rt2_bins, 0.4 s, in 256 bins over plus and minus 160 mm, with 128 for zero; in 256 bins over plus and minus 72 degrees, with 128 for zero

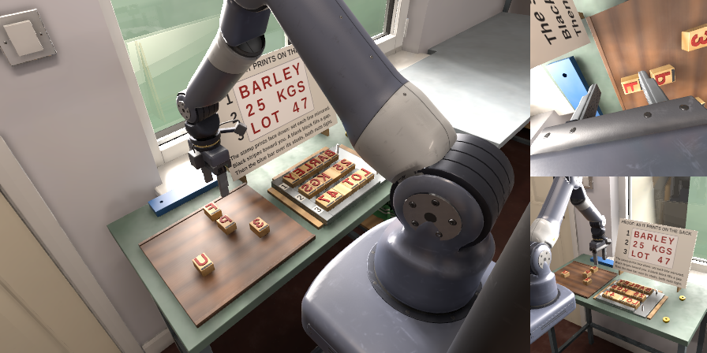R 555 75 78, 0 0 -100, -100 1 0, 64. Base. Camera -56 364 621, 63 -46 -63, -64 -77 -8

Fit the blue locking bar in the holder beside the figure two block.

0 194 174 115 128 128 127 107 128 128 128
